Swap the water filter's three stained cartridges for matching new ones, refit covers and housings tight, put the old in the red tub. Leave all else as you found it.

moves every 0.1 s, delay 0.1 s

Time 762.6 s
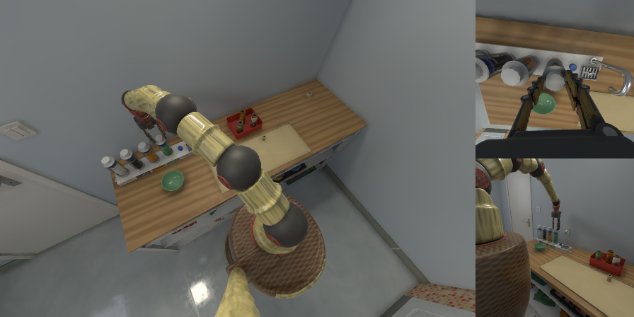C562 R385707394501600500579499561044e458592333

hold
hold
hold
hold
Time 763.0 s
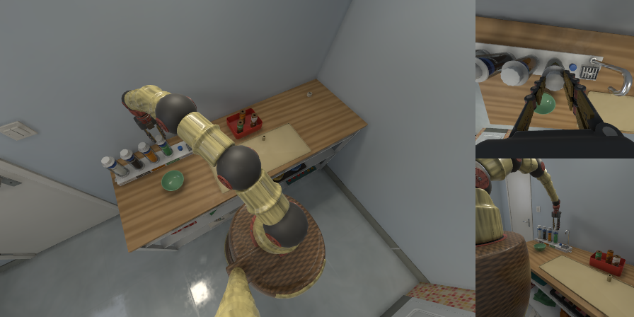C562 R385707394501600500579499561040e458592333

hold
hold
hold
hold
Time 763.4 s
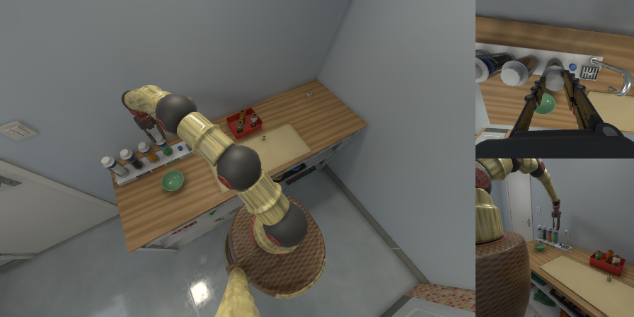C562 R385707394501600500579499561039e458592333

hold
hold
R502497499
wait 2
R502497499500523500500
R502497499500547500500
R502497499500555500500
R501497499500555501500
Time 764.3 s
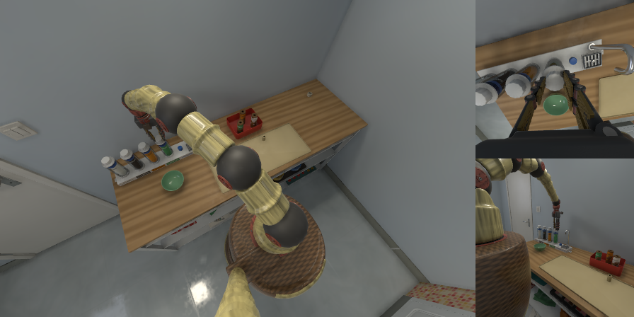C562 R385707394501600500599499511039e459592333

R501497499500555501500
R501497499500555501500
R501497499500555501500
R501497499500555501500
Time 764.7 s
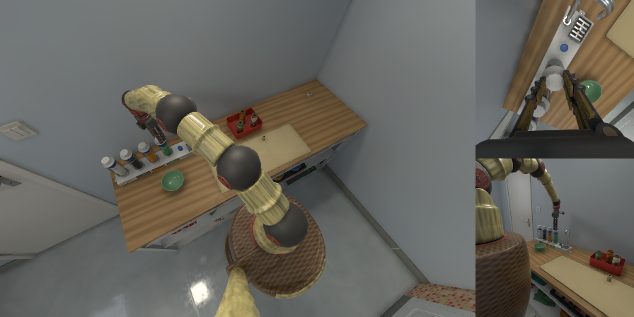C562 R385707394501600500575499434039e458592333

R501497499500556501500
R501497499500556501500
R501497499500555501500
R501497499500555501500
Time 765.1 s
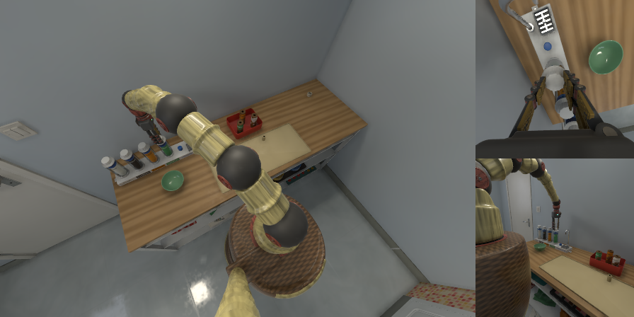C562 R385707394501600499501499400039e458592333

R501497499500555501500
R501497499500555501500
R501497499500555501500
R501497499500556501500
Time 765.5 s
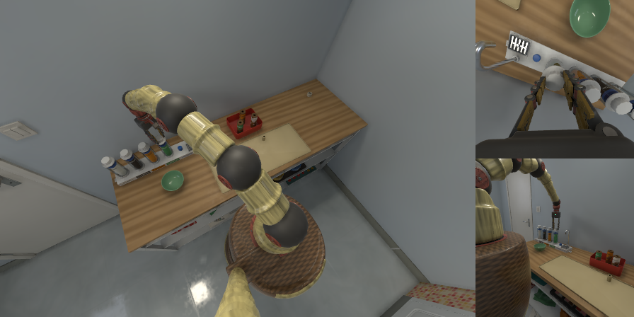C562 R385707394500600499427500432039e459592333

R501497499500556501500
R501497500500555501500
R501497500500555501500
R501497500500555501500
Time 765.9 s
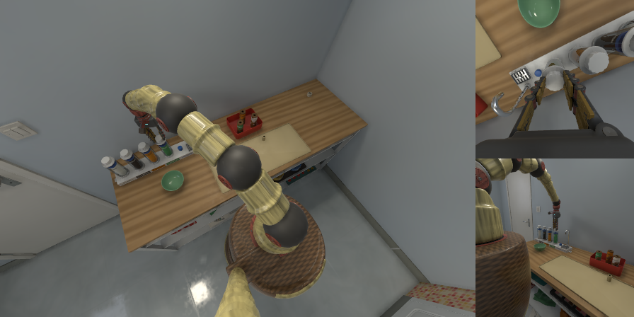C562 R385707394500600500400500509039e459591333

R501497500500555500500
R501497500500555500500
R501497500500556500500
R501497499500556500500
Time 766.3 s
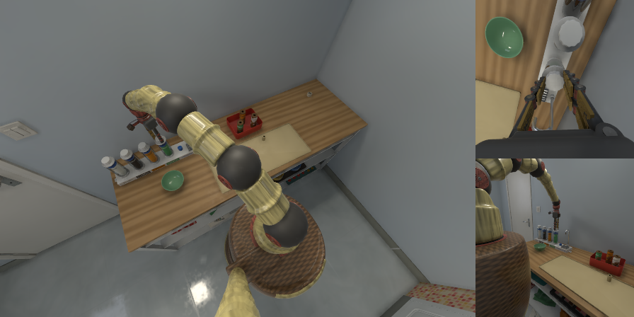C562 R385707394500600500440500580039e459592333

R501497499500555500500
R502497499500555500500
R502497499500555500500
R502497499500551500512
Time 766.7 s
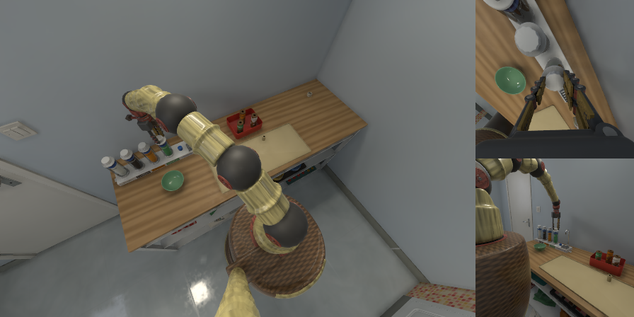C562 R385708394500600500519500598039e459591333

R502497499500532500500
R502497499500512500500
hold
hold
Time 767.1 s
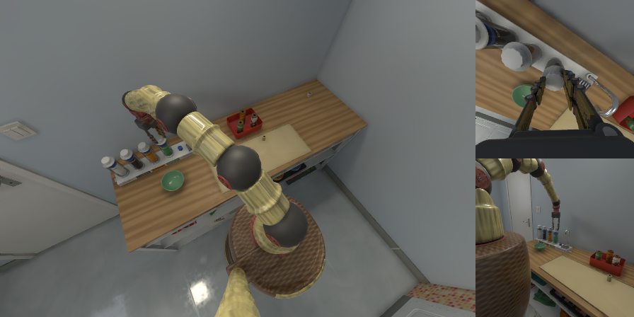C562 R385707394500600500547499588042e459591333

hold
hold
hold
R502499500500496500500
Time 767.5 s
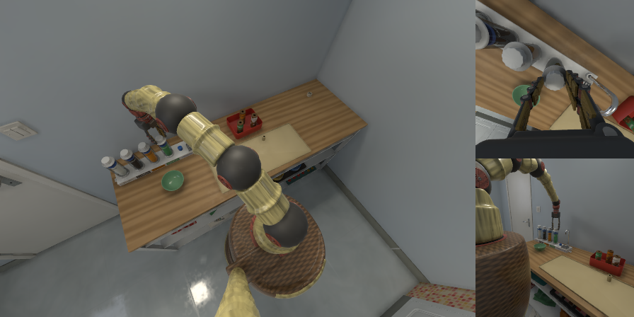C562 R385707394501600500547499589052e458592333

R502498499500477500500
R502498499500456500500
R502498499500446500500
R502498499500445500500
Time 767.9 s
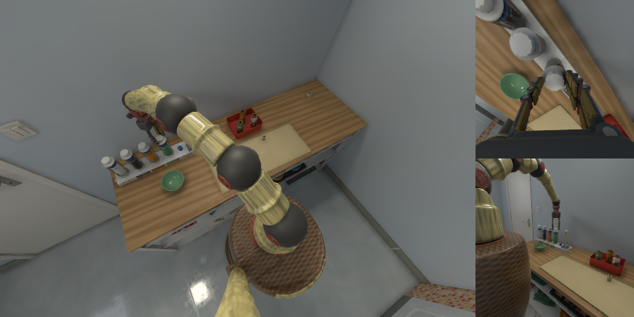C562 R385707394501600500493500600051e458592333

R502498499500445501500
R501498499500445501500
R502497500500445500500
R502497500501445500500
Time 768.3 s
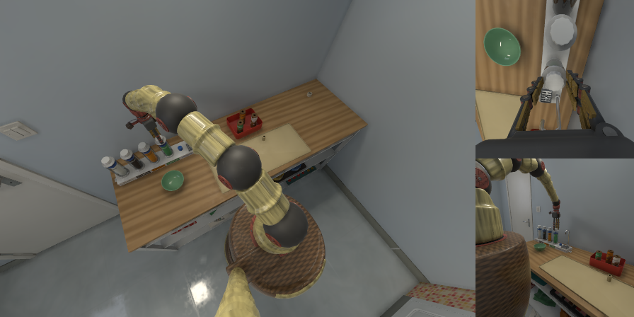C562 R385707394500600500422500562051e459591333

R502498499501445500500
R502498499500444500500
R502498499500444500500
R502498500500445500500
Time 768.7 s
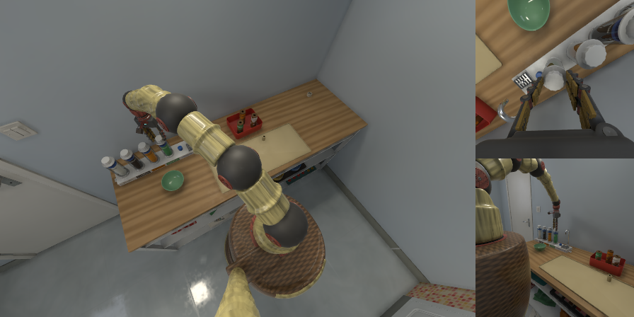C562 R385707394499600500401499483051e459591333

R502498499500445500500
R502498499501445500500
R502498499501445500500
R502498499500445500500
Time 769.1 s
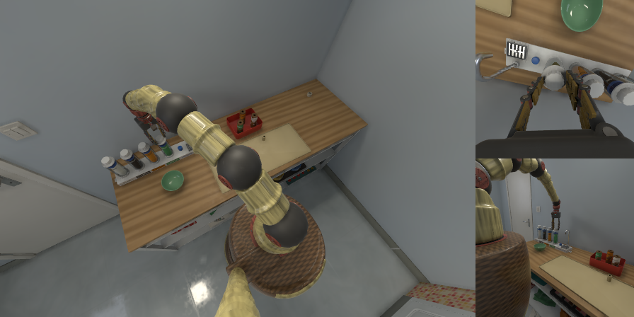C562 R385707394500600500446500416051e459591333

R501498500500445500500
R501498500501445500500
R502498499501445500500
R502498499500445500500
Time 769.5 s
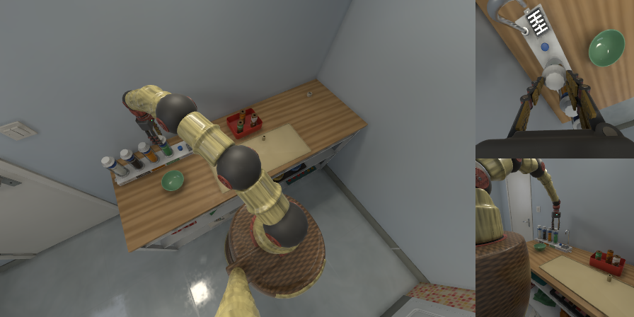C562 R385708394500600500527500404051e459592333

R502497499500445500500
R502498500500445500500
R502499499500445500500
R502498499500445500500
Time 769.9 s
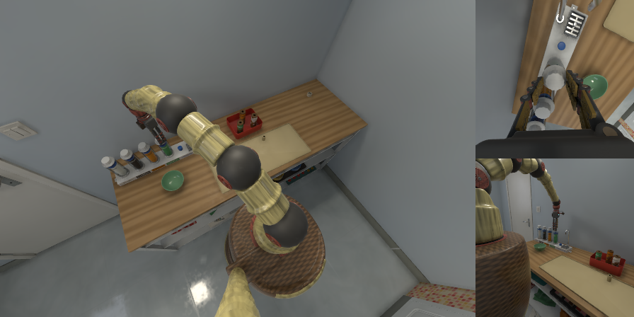C562 R385707394501600499589499455051e458592333

R502498499501444500500
R502498499501444500500
R502498499500445500500
R501497499500449500500
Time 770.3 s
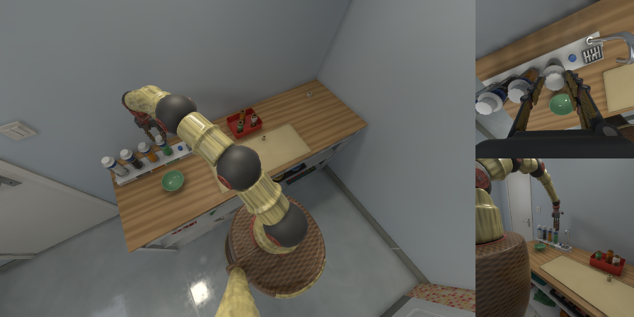C562 R385707394501600500593499536051e458592333

R501498500500468500500
hold
R502498499
R502498499500500501476
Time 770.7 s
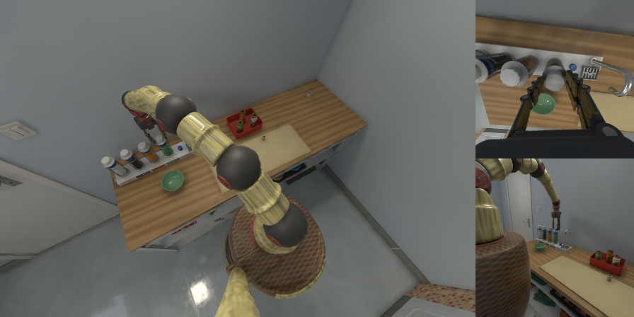C562 R385707394501600500579499561052e458592333

hold
R502497499
hold
hold
